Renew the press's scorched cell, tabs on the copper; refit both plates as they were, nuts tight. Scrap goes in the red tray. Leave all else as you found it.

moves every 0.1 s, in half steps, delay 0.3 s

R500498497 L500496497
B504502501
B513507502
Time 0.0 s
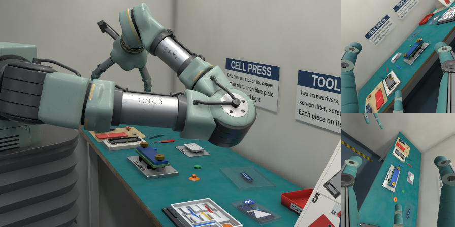C512 R470533531478550584590478537142t500418647i571541647m429541647e528546449 L401568602599510496494517402142t500582647i571459647m429459647e293523574

B525514504
B536520506
B545525508
B549528509
L498500501 B549528509
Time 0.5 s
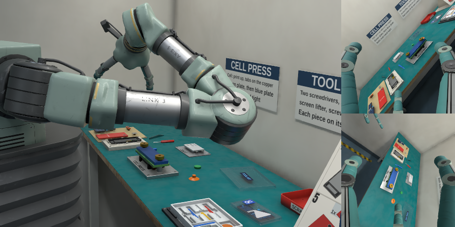C512 R471533538477549584590478538142t500418647i571541647m429541647e530546455 L402567609599510497495517402142t500582647i571459647m429459647e294523579

B545525508
B538521507
B528516505
B516509503
hold
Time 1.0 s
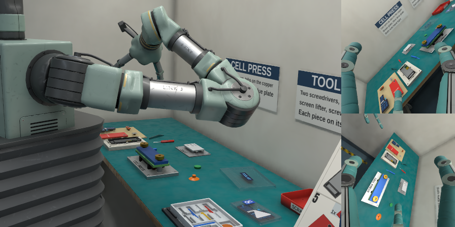C512 R477533571474550582589479541142t500418647i571541647m429541647e537546487 L406569639599510500498516401142t500582647i571459647m429459647e298523603

hold
hold
hold
hold
hold
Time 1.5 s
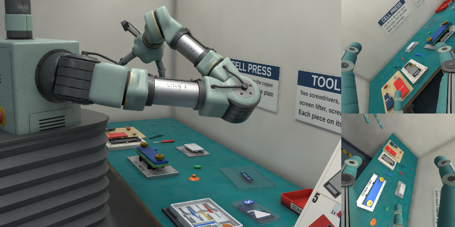C512 R478533576474550583588478541142t500418647i571541647m429541647e540546497 L406568644599510500499517401142t500582647i571459647m429459647e299522611

hold
hold
hold
hold
hold
